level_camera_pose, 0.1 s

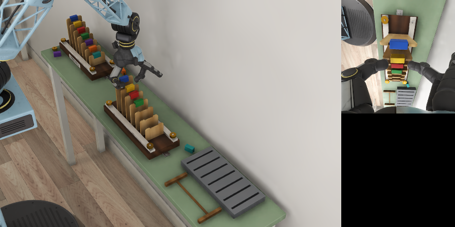R -163 1096 1524, 0 100 -1, 82 0 57, 43, tips 0 -34 158, 30 125 157, 0 32 160, -30 125 157. Base. Camera 1284, 0 63 77, 100 0 0
R459774631500600499582500557043t500500500i500500500m500500500r500500500 B500500500

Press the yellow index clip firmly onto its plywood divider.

R459777631500600500582500557043
